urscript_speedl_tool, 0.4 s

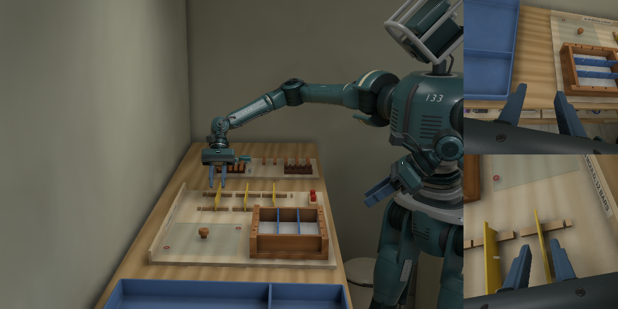R -59 616 1841, -5 80 -60, -100 0 8, 28. L 315 462 1265, -74 65 20, 26 0 97, 40. Base. Camera 702, 0 27 96, 100 2 0

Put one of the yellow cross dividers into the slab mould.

speedl(in_tool([-0.047, -0.003, 0.034, 0.00, 0.00, 0.00]), a=5) # right
rq_move(190) # right
speedl(in_tool([0.000, 0.000, 0.000, 0.00, 0.00, 0.00]), a=5) # left
rq_move(161) # left
set_base([0.000, 0.000, 0.000])
